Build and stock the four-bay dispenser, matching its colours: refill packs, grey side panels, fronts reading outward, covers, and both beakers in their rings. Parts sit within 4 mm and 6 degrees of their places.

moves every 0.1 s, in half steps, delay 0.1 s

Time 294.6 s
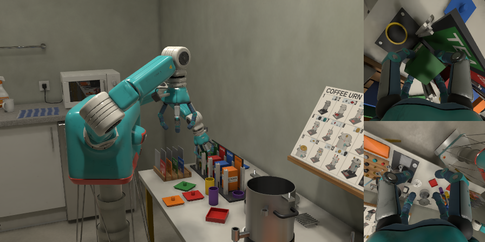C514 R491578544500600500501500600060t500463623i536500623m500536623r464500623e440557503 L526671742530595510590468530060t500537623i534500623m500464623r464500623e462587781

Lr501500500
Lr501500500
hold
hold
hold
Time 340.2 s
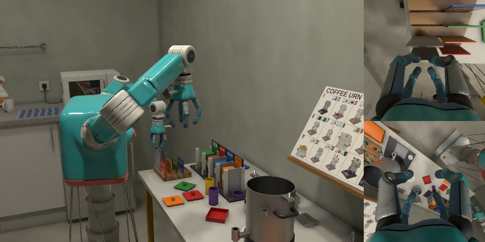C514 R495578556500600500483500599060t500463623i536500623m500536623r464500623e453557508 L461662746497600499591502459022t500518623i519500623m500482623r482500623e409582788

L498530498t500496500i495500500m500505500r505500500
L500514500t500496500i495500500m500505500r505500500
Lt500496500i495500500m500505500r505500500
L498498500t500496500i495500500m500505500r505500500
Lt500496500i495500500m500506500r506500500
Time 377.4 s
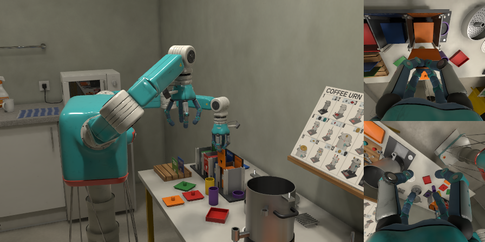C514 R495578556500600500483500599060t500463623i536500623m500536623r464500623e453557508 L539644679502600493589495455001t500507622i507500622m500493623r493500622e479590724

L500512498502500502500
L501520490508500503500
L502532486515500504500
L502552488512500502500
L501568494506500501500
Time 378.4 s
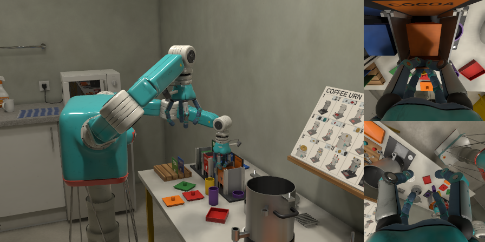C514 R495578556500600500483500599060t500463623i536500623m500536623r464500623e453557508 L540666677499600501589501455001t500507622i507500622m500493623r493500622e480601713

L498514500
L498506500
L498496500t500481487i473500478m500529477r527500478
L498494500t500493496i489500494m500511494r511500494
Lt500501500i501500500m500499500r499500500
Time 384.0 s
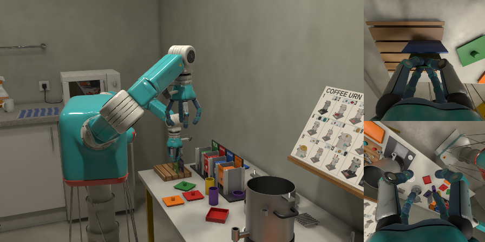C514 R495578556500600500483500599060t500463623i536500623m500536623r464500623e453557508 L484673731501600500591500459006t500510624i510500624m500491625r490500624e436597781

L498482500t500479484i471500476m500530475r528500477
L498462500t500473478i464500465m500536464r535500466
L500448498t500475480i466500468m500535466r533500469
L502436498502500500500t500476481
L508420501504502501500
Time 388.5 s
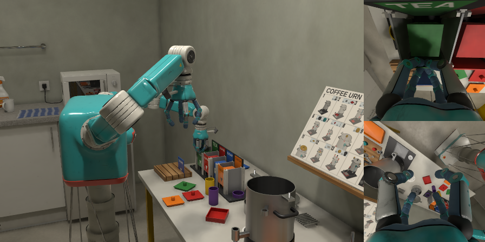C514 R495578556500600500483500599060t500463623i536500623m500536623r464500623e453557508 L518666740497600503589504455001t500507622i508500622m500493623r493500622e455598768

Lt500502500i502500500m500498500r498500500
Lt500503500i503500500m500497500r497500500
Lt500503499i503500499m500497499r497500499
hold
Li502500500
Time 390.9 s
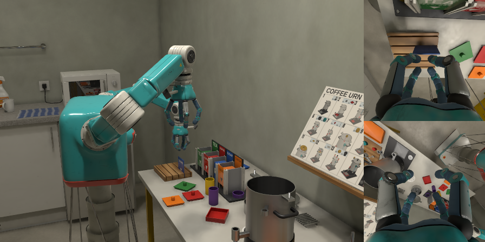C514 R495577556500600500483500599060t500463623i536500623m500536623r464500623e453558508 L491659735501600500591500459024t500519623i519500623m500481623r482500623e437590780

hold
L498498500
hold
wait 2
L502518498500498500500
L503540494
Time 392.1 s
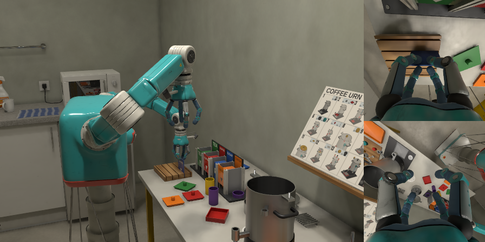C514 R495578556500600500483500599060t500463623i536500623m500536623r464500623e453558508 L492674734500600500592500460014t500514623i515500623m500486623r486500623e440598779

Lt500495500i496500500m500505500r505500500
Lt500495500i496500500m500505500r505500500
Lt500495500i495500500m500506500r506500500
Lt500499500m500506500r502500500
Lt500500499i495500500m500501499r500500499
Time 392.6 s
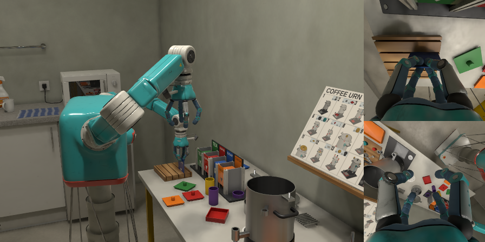C514 R495578556500600500483500599060t500463623i536500623m500536623r464500623e453558508 L492674734500600500592500460006t500510624i511500623m500491625r490500624e440598779

L498496500t500492496i492500496m500510494r511500494
L498482500t500481489i478500485m500525483r526500483
L500464498t500474481i468500471m500535469r536500470
L501452496500500498500t500473478i466500468m500536465r536500466
L509446493m500536467r536500467
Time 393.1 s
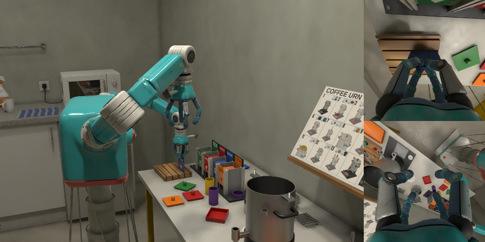C514 R495578556500600500483500599060t500463623i536500623m500536623r464500623e453558508 L492668734501600500592499460001t500507623i508500622m500493623r493500623e439595779

L527440476498502498500t500474479i467500469m500536466
L545436460496502499500
L558438448494502499500
L561442444494504501500
L563444444496504499500
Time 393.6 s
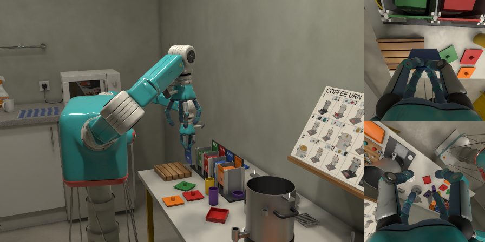C514 R495578556500600500483500599060t500463623i536500623m500536623r464500623e453558508 L504653723501600496591497458000t500507622i508500622m500493623r493500623e449591773

L565446443496502499500e560482448
L567450441496502499500
L567454441496504499500
L567458439
L567464441498500498500
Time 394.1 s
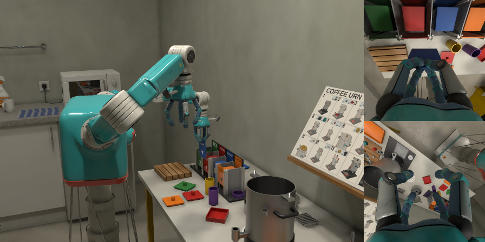C514 R495578556500600500483500599060t500463623i536500623m500536623r464500623e453557508 L525639706502600493590495456000t500507622i508500622m500493623r493500623e465588756

L554480451498500498500
L538494465
L520500483
hold
L500498500
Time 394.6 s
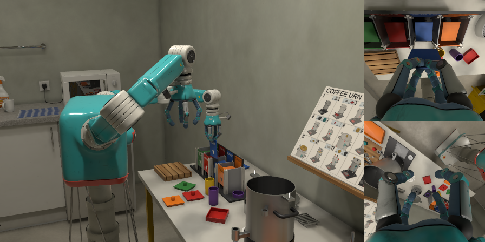C514 R495578556500600500483500599060t500463623i536500623m500536623r464500623e453557508 L532638700503600492590494456000t500507622i508500622m500493623r493500623e472587746

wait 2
L498506496
L499516494
L499518496
L500512500
L498510500
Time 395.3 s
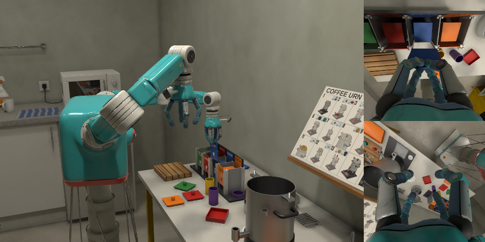C514 R495578556500600500483500599060t500463623i536500623m500536623r464500623e453557508 L532642699502600492590494456000t500507622i508500622m500493623r493500623e472589745

L498508500
L498506502
L499506504
L498508502502500502500
L498510498504500501500
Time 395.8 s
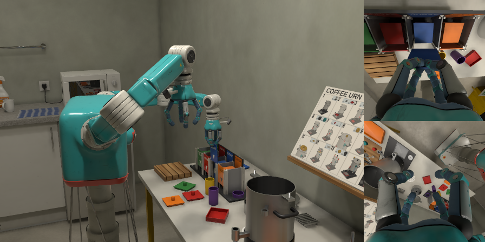C514 R495578556500600500483500599060t500463623i536500623m500536623r464500623e453557508 L532645700502600492590495456000t500507622i508500622m500493623r493500623e472590745

L501520492508500503500t500475480m499536466
L502534488513500504500
L503554490512500502500
L501568494
L500568498502500500500
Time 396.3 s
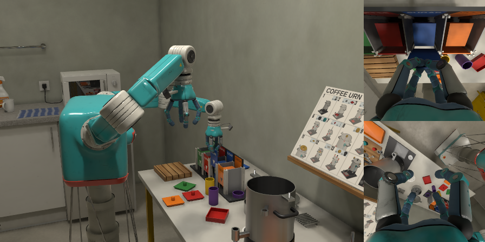C514 R495578556500600500483500599060t500463623i536500623m500536623r464500623e453557508 L533655698500600500590500456000t500507622i508500622m500493623r493500623e475595739

L498556500
L498544500
L500532500
L500516500
L498514500
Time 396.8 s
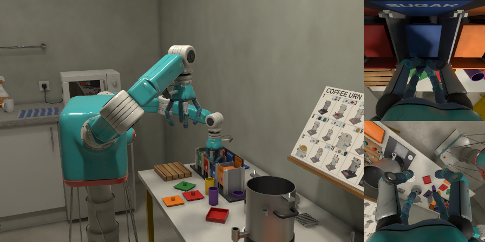C514 R495577556500600500483500599060t500463623i536500623m500536623r464500623e453557508 L533666697500600500590500456000t500507622i508500622m500493623r493500623e475600738

L498506500
L498496500t500480486i473500478m499529476r529500477
L498494500t500493496i489500494m500511494r511500494
Lt500501500i501500500m500499500r499500500
Lt500502500i502500500m500498500r498500500
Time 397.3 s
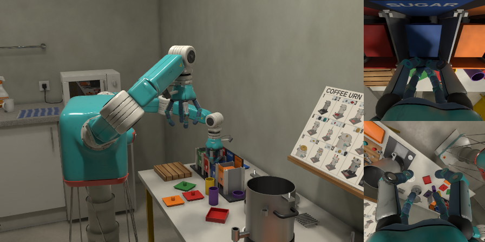C514 R495578556500600500483500599060t500463623i536500623m500536623r464500623e453557508 L533666697500600500590501456003t500508623i509500623m500492623r492500623e475600738

Lt500503499i503500499m500497499r497500499
Lt500503499i504500499m500497499r497500499
Lt500505500i505500500m500495500r495500500
Li505500501m500495500r495500500
Li502500501m500497500r497500500
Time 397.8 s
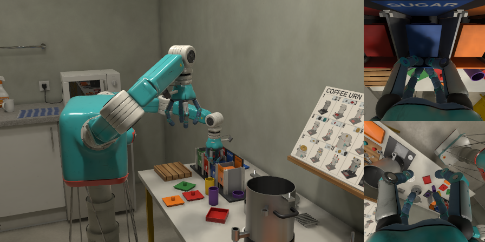C514 R495578556500600500483500599060t500463623i536500623m500536623r464500623e453557508 L533666697500600500590500456013t500513623i514500622m500487623r487500623e475600738

Lm500499500r499500500
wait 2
L498480500
L496462497t500505500i505500500m500495500r495500500
L482452482t500508500i508500500m500492500r492500500
L463460464
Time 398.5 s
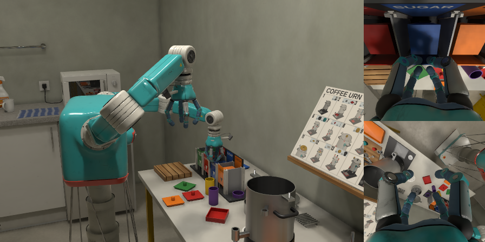C514 R495578556500600500483500599060t500463623i536500623m500536623r464500623e453557508 L532661697500600500590500456021t500517623i517500623m500483623r483500623e474597739

L449492446
L441526433
L438546427
L436550427500502500500
L438552427
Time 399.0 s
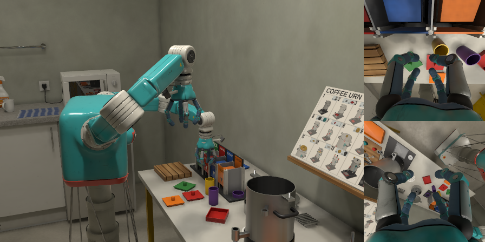C514 R495578556500600500483500599060t500463623i536500623m500536623r464500623e453557508 L516666679500600500589500455032t500523623i523500623m500477623r477500623e475600737

L441552433
L450544444
L465532460
L481516478
hold
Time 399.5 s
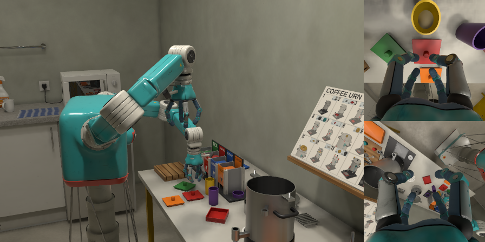C514 R495578556500600500483500599060t500463623i536500623m500536623r464500623e453557508 L505676666499600500589501455032t500523623i523500623m500477623r477500623e476607730

L498498498
hold
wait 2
L500518500
L502540500
L500552500500502500500
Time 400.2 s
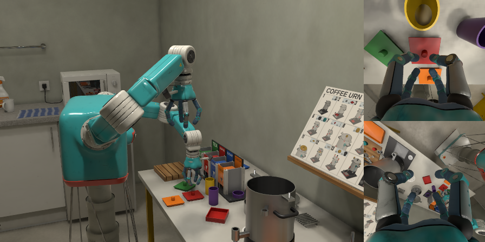C514 R495578556500600500483500599060t500463623i536500623m500536623r464500623e453557508 L505682666499600500589501455032t500523623i523500623m500477623r477500623e476610729

L500552500t500496500i497500500m500503500r503500500
L500544500i496500500m500504500r504500500
L498530498t500496500i496500500m500504500
L498514500t500496500i496500500m500504500r504500500
Lt500496500i496500500m500504500r504500500
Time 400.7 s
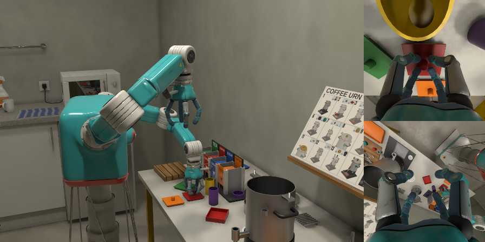C514 R495578556500600500483500599060t500463623i536500623m500536623r464500623e453557508 L505691666499600500589500454022t500517623i518500623m500482623r482500623e474615727

Lt500496500i496500500m500504500r504500500
Lt500496500i496500500m500505500r504500500
Lt500496500i495500500m500505500r504500500
Lt500495500i495500500m500501500r505500500
L500494500t500501500i497500500m500500499r499500500
L498480500t500492496i489500494m500514493r512500494
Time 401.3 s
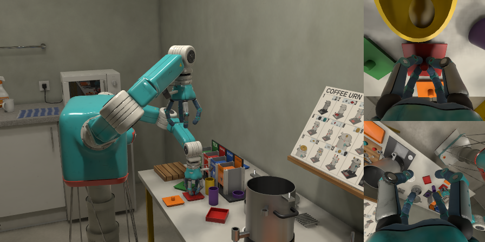C514 R495578556500600500483500599060t500463623i536500623m500536623r464500623e453557508 L505691666500600500589500454015t500513624i514500624m500484624r485500624e474615727

L498460500t500484490i478500485m500526485r524500485
L500436502t500478485i471500478m500531478r531500477
L502418504502500502500i473500479
L508404513503498506500t500480487i474500480
L513398525503498506500t500481487i474500481
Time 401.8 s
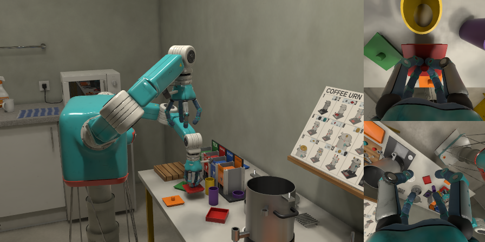C514 R495578556500600500483500599060t500463623i536500623m500536623r464500623e453557508 L506674667498600501589502454011t500511622i511500622m500486623r486500623e476606730

L522402544503500506500
L527412557503500506500
L535426572503498506500
L543444581503500506500
L546462589503500506500
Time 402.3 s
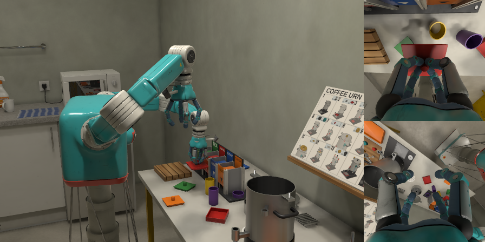C514 R495578556500600500483500599060t500463623i536500623m500536623r464500623e453557508 L514654681494600503589507455011t500511622i511500622m500486623r486500623e475593739

L548474593503498506500
L550486594502498504500
L550496594502500504500
L548506595
L546512591500500502500
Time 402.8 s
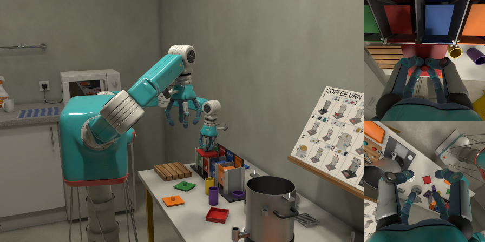C514 R495578556500600500483500599060t500463623i536500623m500536623r464500623e453557508 L527651706489599505589512456011t500511622i511500622m500486623r486500623e473592743

L538514576i474499481m499530478r530499477
L527512555i474499481m499530478r530499477
L514506528i474499482m499530478
L503500508i474499482m499530478r530499478
Li474499482m498530478r530499478
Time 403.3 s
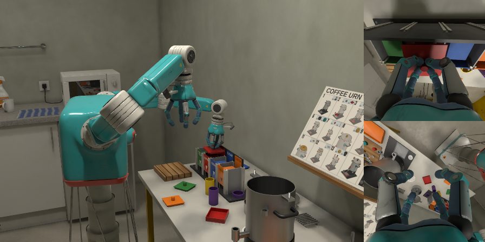C514 R495578556500600500483500599060t500463623i536500623m500536623r464500623e453557508 L535654722488599505589513456011t500511622i511500622m500486623r486500623e473593742

Li474499482m498530478r530499478
Li474499481m498530478r530499477
Li474499481m498530478r530499477
Lt499481488i474499481m498530478r530499477
Li474499482m498530478r530499478
L500498500t499481488i474499482m498530478r530499477
L508502501504502499500t499481488i474499482m498530478r530499477
L516508500508504499500t499481488i474499482m498530478r530499477
L512510498506504499500t499481488i474499482m498530478r530499477
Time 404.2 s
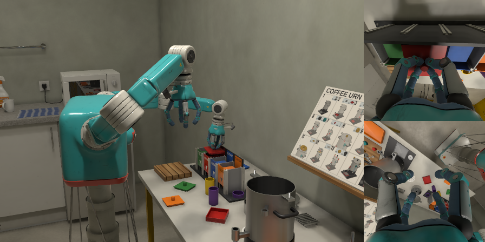C514 R495578556500600500483500599060t500463623i536500623m500536623r464500623e453557508 L537655722489599508588514455011t500511622i511500622m500486623r486500623e475594739

L504508499t499481488i474499482m498530478r530499477
L502506502t499482488i475498482m498530478r530499477
L504504499500500498500t499482488i475498482m498530478r530499477
L504504501491500495500t499482488i475498482m497530478r530498477
L503504508485500492500t499482488i475498482m497530478r530498477
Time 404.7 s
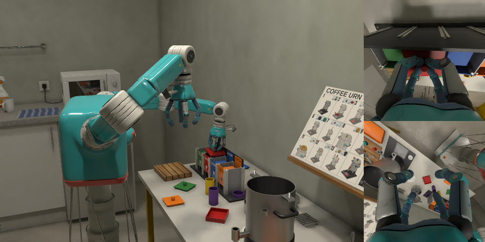C514 R495578556500600500483500599060t500463623i536500623m500536623r464500623e453557508 L538657721490599506588511454011t500511622i511500622m500486623r486500623e475595739

L504502512487500494500t499482488i475498482m497530478r530498477
L507500509t499482488i475498482m497530478r531498477
L507504507501500492500t499482488i475498482m497530478r531498477
L505508505504500487500t499482488i476498483m497530478r531498477
L503510506504500487500t499482488i476498483m497531478r531498477
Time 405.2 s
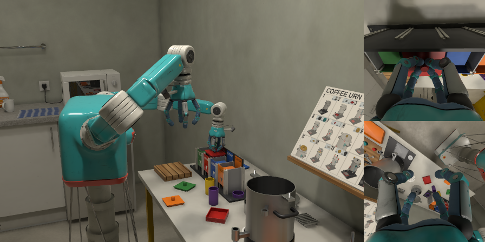C514 R495577556500600500483500599060t500463623i536500623m500536623r464500623e453557508 L537659721496600503588505454011t500511622i511500622m500486623r486500623e472596744

L501508504503500490500t499482488i476498483m497530478r531498477
L501506504t499482489i476498483m497530478r531498477
Lt499482488i475498482m497531478r530498477
Lt499482488i475498482m497531478r530498477
Lt499482489i475498483m497531478r530498478
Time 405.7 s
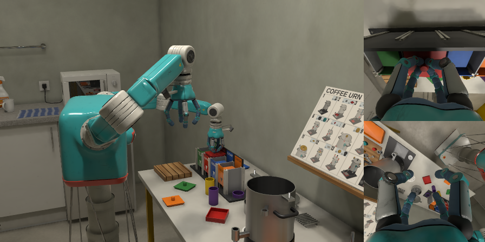C514 R495578556500600500483500599060t500463623i536500623m500536623r464500623e453557508 L537659721500600504589502454011t500511622i511500622m500486623r486500622e471596747

Lt499482489i475498483m497531478r530498478
Lt499482489i475498483m497531478r530498478
L502502504t499482488i475498482m497531478r530498478
L502492502t499482488i475498482m497531478r530498478
L502478502t499482489i475498483m497531478r530498478
L502462502502498504500t499482488i475497482m497531477r530498478
L500456502503496508500t499482488i475497482m497531477r530498478
L496474501502496514500t499482488i475497482m497531477r530498478
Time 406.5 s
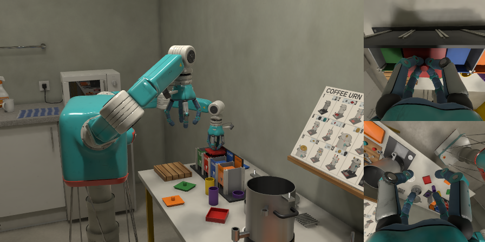C514 R495578556500600500483500599060t500463623i536500623m500536623r464500623e453557508 L537653722495600505589506455011t500511622i511500622m500486623r487500622e472593745

L490498501502498516500t499482488i475497482m497531477r530498478
L490506499501498510500t499482488i475497482m497531476r530498478
Lt499482488i475497482m497531476r530498478
Lt499482488i475497482m497531477r530498478
L498498500t499482488i475497482m496530478r530498478
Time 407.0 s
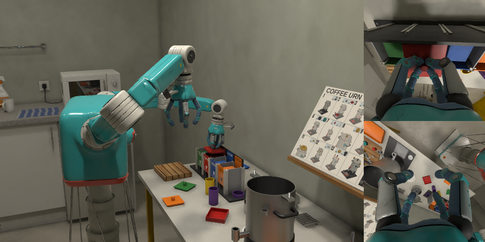C514 R495578556500600500483500599060t500463623i536500623m500536623r464500623e453557508 L536654722489599505589512457011t500511622i511500622m500486623r487500622e473593742

Lt499482488i475497482m496530478r530497478
Lt499482488i475497482m496530478r530497478
Lt499482488i475497482m496531477r530497478
Lt499482488i475497482m496531477r530497478
L500498500t499482488i475497482m496530478r530497478
L502506502502502502500t499482488i475497482m496530478r530497478
L504514501504504501500t499482488i475497482m496531477r530497478
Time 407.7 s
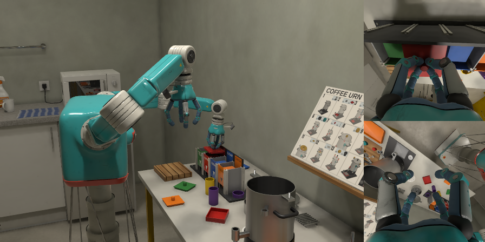C514 R495578556500600500483500599060t500463623i536500623m500536623r464500623e453557508 L536655722489599506589513456011t500511622i511500622m500486623r487500622e474594742

L504514501t499482488i475497482m496531477r530497478
L502510500t499482488i475497482m496530477r530497478
L500506498t499482488i475497482m496530477r530497478
L499502496498500500500t499482488i475497482m496530477r530497478
L500502500492500497500t499482488i475497482m496530477r530497478
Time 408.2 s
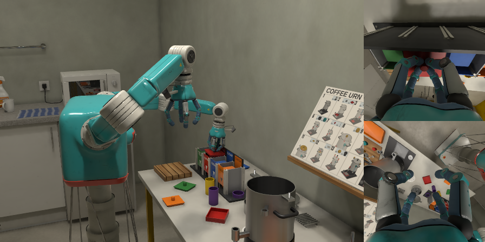C514 R495578556500600500483500599060t500463623i536500623m500536623r464500623e453557508 L537658722488599507588514455011t500511622i511500622m500486623r487500622e475595739

L499502504483498494500t499482488i475497482m496530477r530497478
L501500506t499482488i475497482m496530477r530497478
L503500506496500497500t499482488i475497482m496530477r530497478
L502504502501500492500t499483489i476497483m496530478r530497478
L500508502504500487500t499483489i476497483m496531478r530497478
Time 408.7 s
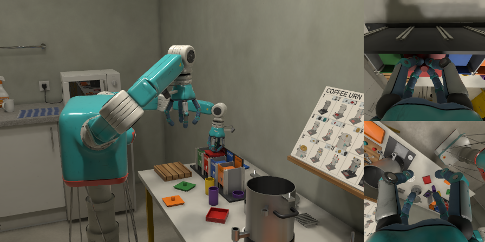C514 R495578556500600500483500599060t500463623i536500623m500536623r464500623e453557508 L537660722494600500589505455011t500511622i511500622m500486623r486500622e472597744

L498508500504500487500t499483489i476497483m496531478r530497478
L496506501503500492500t499483489i476497483m496531478r530497478
L498502500501500496500t499483489i476497483m496531478r530497478
L498500502t499483489i476497483m496531477r530497478
Lt499483489i476497483m496531478r530497478
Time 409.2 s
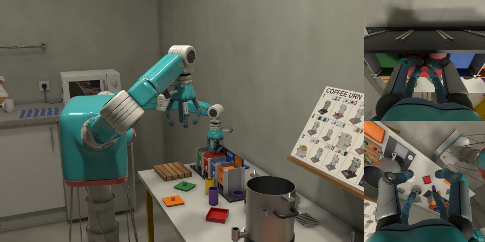C514 R495578556500600500483500599060t500463623i536500623m500536623r464500623e453557508 L537661722499600502589501455011t500511622i511500622m500486623r486500622e470597748

Lt499483489i476497483m496531477r530497478
Lt499483489i476497483m496531477r530497478
Lt499483489i476497483m496531477r530497478
Lt499487492i481498488m498524484r524498485
Lt500495498i493499497m499509496r509499496
Lt500501500i501500500m500499500r499500500
Lt500502500i502500500m500498500r498500500
Lt500503500i503500500m500497500r498500500
Lt500504500i504500500m500497500r497500500
Lm500497500r497500500
Lt500503500r497500500
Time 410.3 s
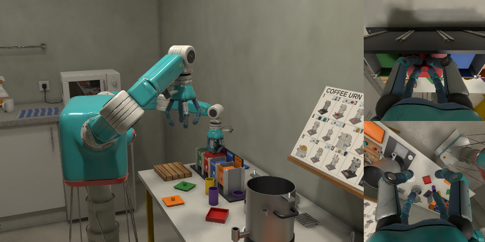C514 R495578556500600500483500599060t500463623i536500623m500536623r464500623e453557508 L537661723499600502589501455019t500515622i515500622m500483623r483500622e470597748

Lt500503500r497500500
hold
L498496498m500498500
L498482498r498500500
L496464497500498500500t500505500i504500500m500496500r496500500
L480450486500492500500t500504500i505500500r498500500
L459452475500486500500t500503501r499500501
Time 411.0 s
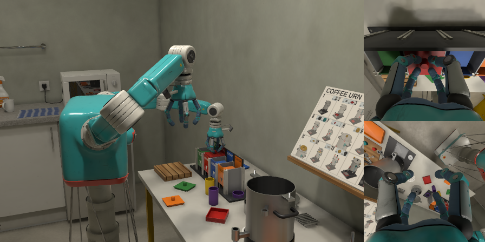C514 R495578556500600500483500599060t500463623i536500623m500536623r464500623e453557508 L535655721499600502590502457029t500521622i519500622m500478623r478500622e470594750

L439482461500478498500i503500501
L425516449500472498500r500500501
L418536444500468500500
L420540444500466500500i501500500
L422546445500466500500
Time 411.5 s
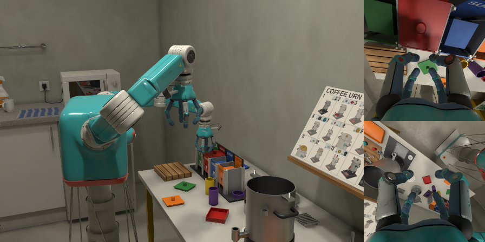C514 R495578556500600500483500599060t500463623i536500623m500536623r464500623e453557508 L518658710500600501598501478031t500522623i522500623m500477623r478500623e465595757

L425550447498468500500
L427554449498468500500
L432556454500468498500
L449550464500474498500
L469540478500482500500
